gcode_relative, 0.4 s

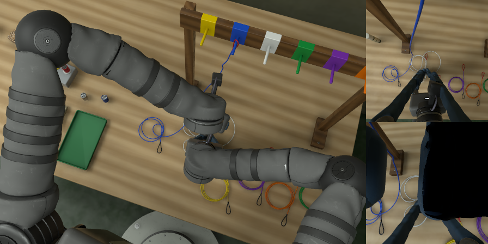R 468 44 37, 50 12 -86, 24 -97 0, 0. L 477 45 185, 26 1 -97, 1 -100 -1, 17. Camera 178 -36 1142, 26 15 -95, 44 -90 -2

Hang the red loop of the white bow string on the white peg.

T2 G91 G1 X25.7 Y2.8 Z-83.6 A0.3 B11.0 C-0.1 S17.0
